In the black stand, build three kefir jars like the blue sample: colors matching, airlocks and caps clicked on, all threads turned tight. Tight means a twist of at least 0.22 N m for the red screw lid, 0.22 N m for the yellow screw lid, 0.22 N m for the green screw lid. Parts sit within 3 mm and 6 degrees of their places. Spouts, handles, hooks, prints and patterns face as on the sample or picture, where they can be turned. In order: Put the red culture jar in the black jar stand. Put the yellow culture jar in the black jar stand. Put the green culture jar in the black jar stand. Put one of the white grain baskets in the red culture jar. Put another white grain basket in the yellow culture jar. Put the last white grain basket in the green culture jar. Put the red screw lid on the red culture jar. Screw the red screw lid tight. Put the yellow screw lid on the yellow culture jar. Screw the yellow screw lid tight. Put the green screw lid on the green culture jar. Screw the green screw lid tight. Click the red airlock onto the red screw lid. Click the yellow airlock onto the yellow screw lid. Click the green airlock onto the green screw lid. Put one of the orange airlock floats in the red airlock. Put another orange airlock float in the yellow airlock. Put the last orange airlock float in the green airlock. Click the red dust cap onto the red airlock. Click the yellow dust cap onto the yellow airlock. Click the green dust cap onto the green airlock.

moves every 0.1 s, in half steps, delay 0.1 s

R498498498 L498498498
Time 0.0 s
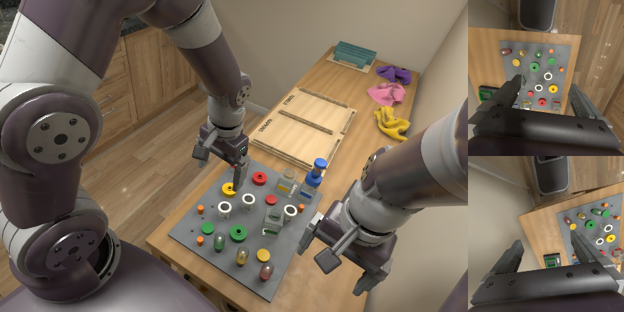C543 R551609307500600500422500562094e531503263 L503618363500600500422500562094e472508329

B499501498
B497503494
B494506488
B491509482
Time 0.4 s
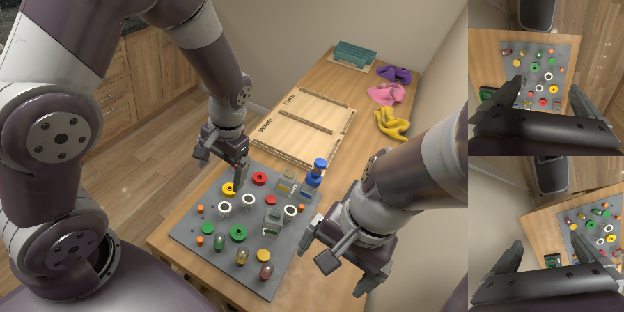C543 R551609306500600500423500563094e530503262 L503618362500600500423500563094e471508329

B488512476
R496498498 L496498498 B486515470
B483518464
B481521459
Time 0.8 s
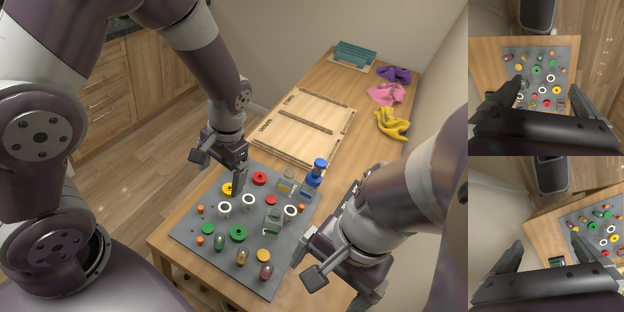C543 R546609299500600500428500569094e522503257 L503617359500600500428500569094e469508328

B478523454
B476526449
B474528444
B472531439
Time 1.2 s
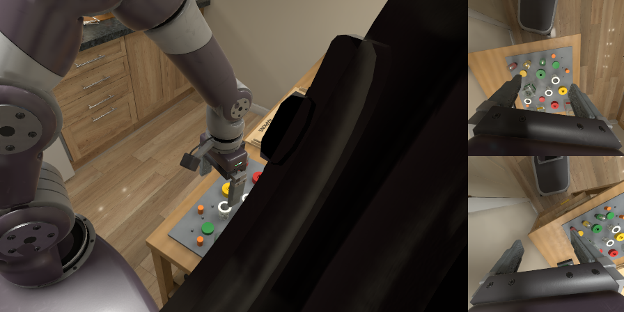C543 R536609288500600500439500579094e507503250 L502617353500600500439500579094e464508328

B470533435
B469535432
B468537429
B466539425
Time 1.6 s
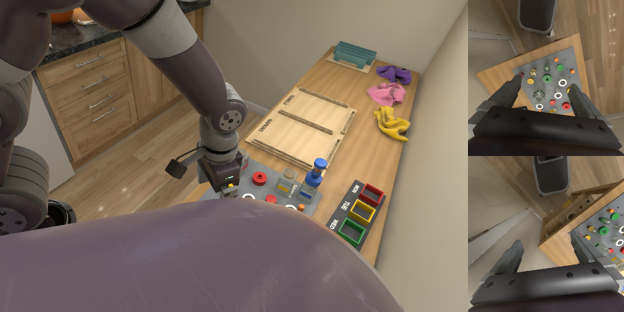C543 R520609274500600500456500590094e485503244 L500617345500600500456500590094e458508328

B465540423
B464541421
B463542419
B463543418
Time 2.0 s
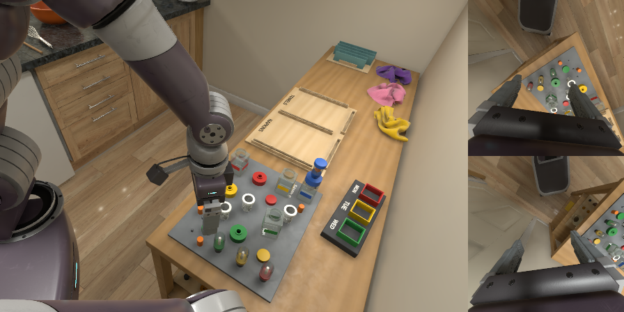C543 R498609264500600500479500598094e457503243 L495617338500600500479500598094e451508331

B463543417
B462543416
B462543416
B463544416
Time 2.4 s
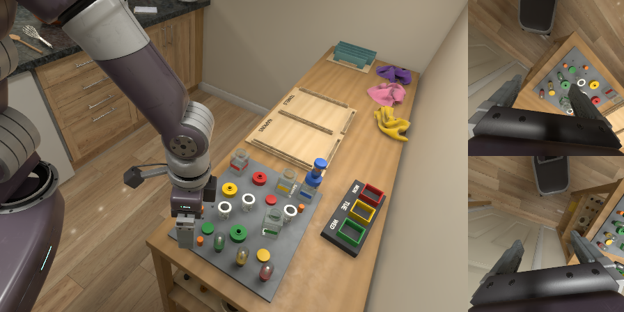C543 R472609258500600500505500600094e427503248 L488617330500600500505500600094e443508335

B463543418
B463542419
B464541421
B465540423
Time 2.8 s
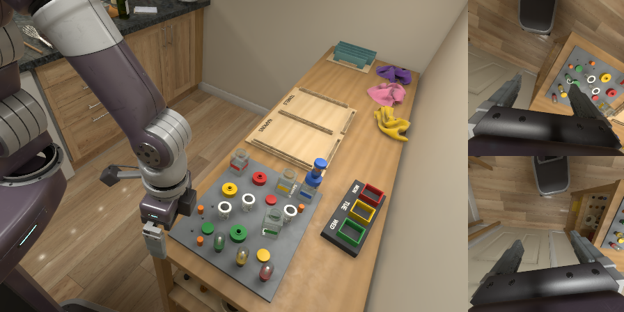C543 R445609260500600500530500595094e400503261 L479617326500600500530500595094e438508342

B467538426
B468537428
B469535431
B470533436
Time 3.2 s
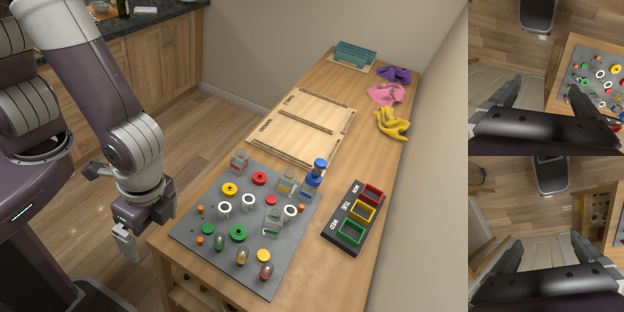C543 R423609267500600500550500586094e379503279 L471617323500600500551500586094e434508348

B472531440
B474528444
B476526449
B478523454
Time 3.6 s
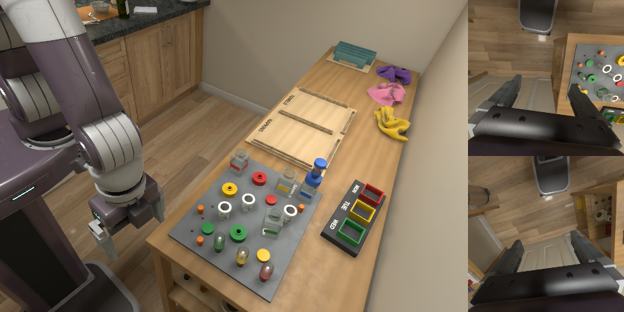C543 R407609276500600500565500576094e365503296 L464617323500600500565500576094e432508354

B481521459
B484518465
B486515470
B488512475
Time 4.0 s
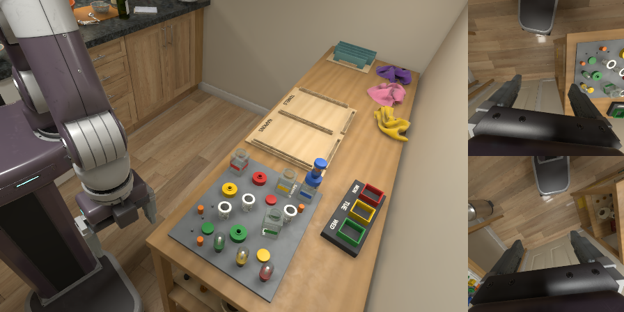C543 R398609284500600500574500567094e358503310 L460617323500600500574500567094e432508358

B491509481
B494506488
B497503495
hold
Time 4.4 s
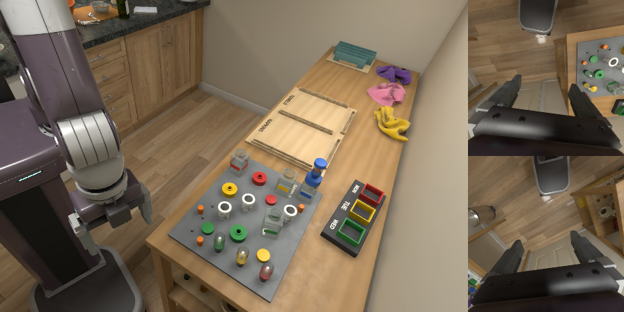C543 R394609287500600500577500564094e355503316 L458617323500600500577500563094e432508360

hold
hold
B498502497
B494506493
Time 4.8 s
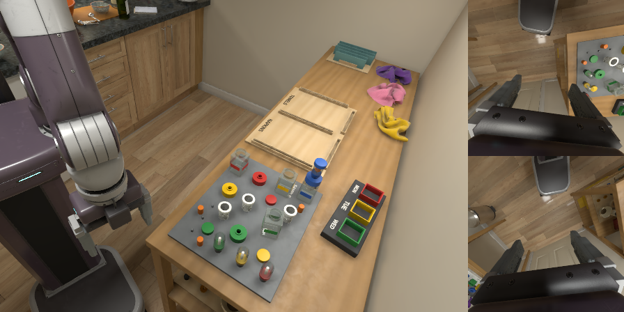C543 R394609287500600500577500564094e355503317 L458618323500600500577500563094e432508361

B489509490
B486512486
B482516482
B479520478
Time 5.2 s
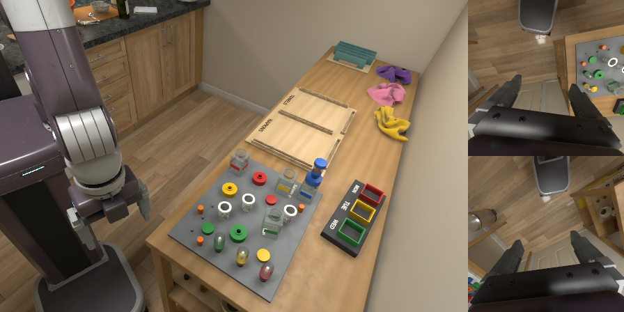C543 R391609293500600500579500561094e353503323 L456617326500600500580500561094e431508364

B475523474
B472526471
B469529467
B466533464
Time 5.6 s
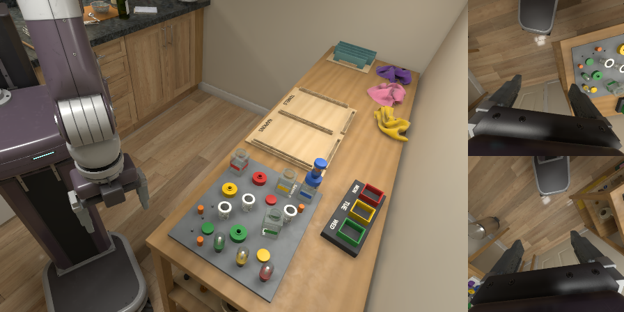C543 R386609306500600500584500554094e351503338 L454618334500600500584500554094e432508374

B462535461
B460538458
B458540455
B456543453
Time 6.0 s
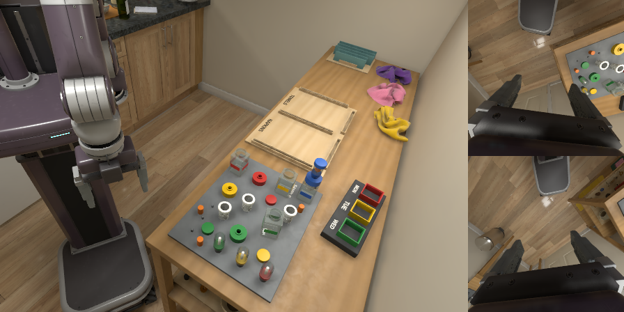C543 R380609328500600500590500543094e349503363 L451617347500600500590500543094e434508388

B453545451
B452546449
B451547447
B450549446
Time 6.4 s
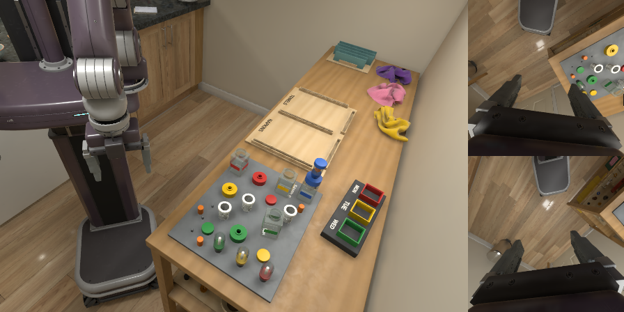C543 R376609355500600500596500529094e351503393 L450617363500600500596500528094e439508406

B448550445
B448551445
B448551445
B448551444
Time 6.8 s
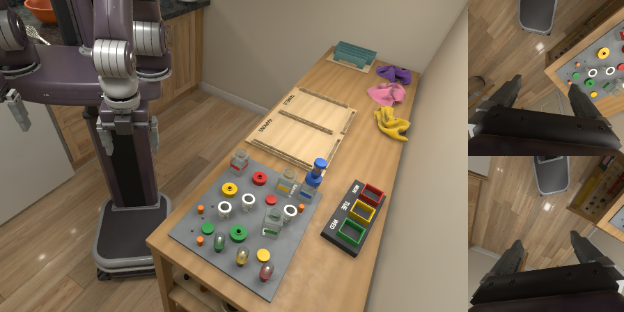C543 R377609385500600500599500512094e359503427 L451617381500600500599500512094e448508424

B448551444
B448551444
B448550445
B450548447
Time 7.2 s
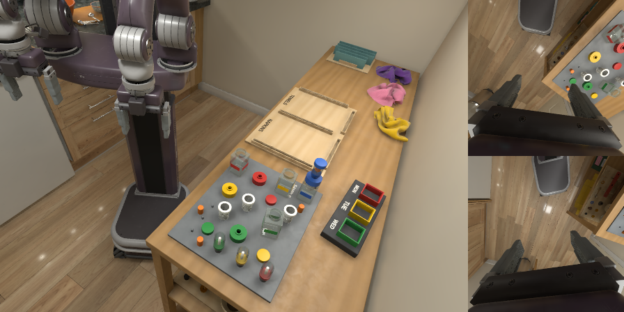C543 R384609415500600500600500495094e373503459 L456617398500600500600500495094e460508442

B451547448
B453546450
B455544452
B456542453
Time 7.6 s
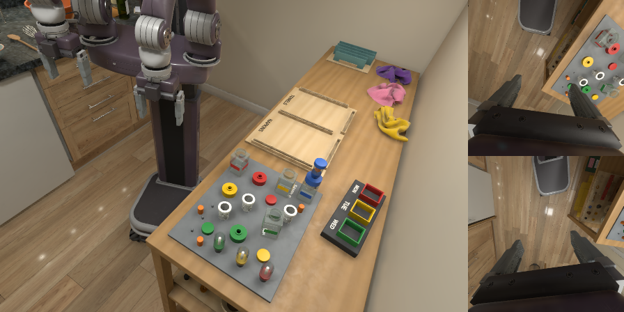C543 R394609441500600500598500479094e391503487 L463617413500600500598500479094e474508456

B459539456
B461537459
B463535461
B466531465
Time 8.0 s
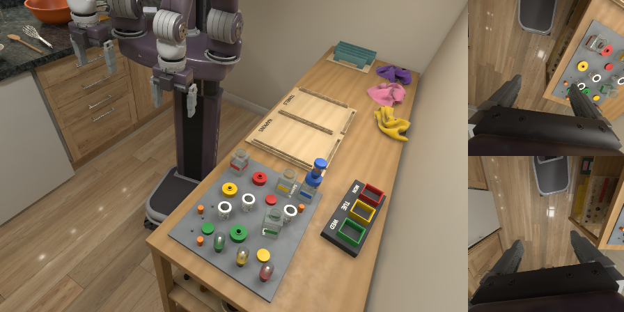C543 R406609462500600500594500466094e409503508 L470617425500600500594500466094e487508466

B470528468
B473526472
B476522475
B479518479
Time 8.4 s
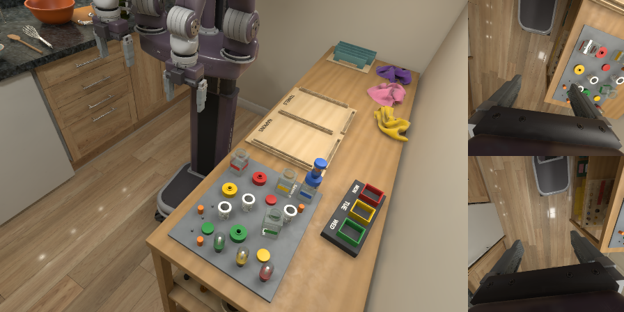C543 R416609475500600500590500457094e424503522 L476617433500600500590500457094e498508472

B483515483
B487512486
B491508490
B495505495
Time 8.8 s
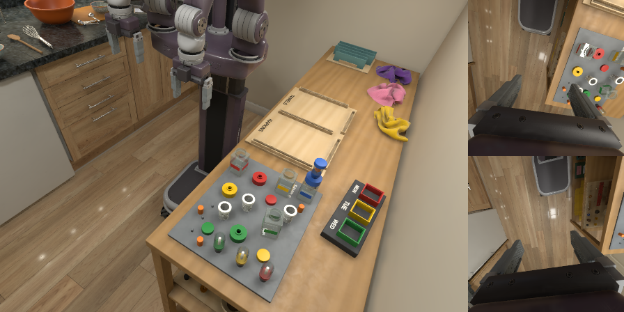C543 R422609482500600500588500453094e433503529 L480617437500600500588500453094e504508475

hold
hold
hold
hold
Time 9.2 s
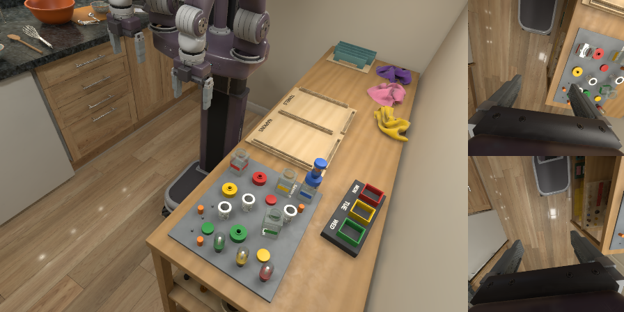C543 R422609482500600500588500453094e435503530 L480618436500600500588500452094e505508475

hold
hold
B501503498
B504512490
